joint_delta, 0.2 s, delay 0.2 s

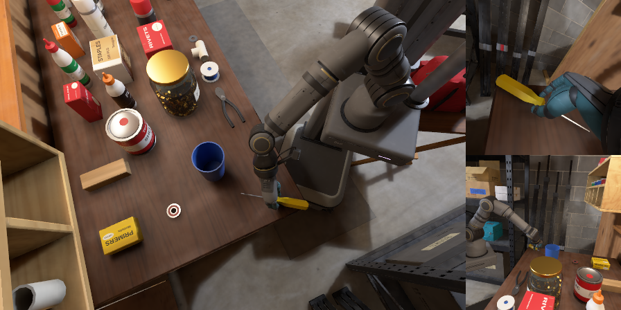R joints 59 30 19 102 44 48 -74, 456 -187 18, -5 35 -94, 99 16 0, 11, tips 13 23 105, 13 57 105, 5 37 63. Torso joints 503. Camera 620 -237 743, -32 -16 -93, -36 93 -4

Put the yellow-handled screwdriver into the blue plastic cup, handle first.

R497484498500493494503489t500509497i501491498m500500495
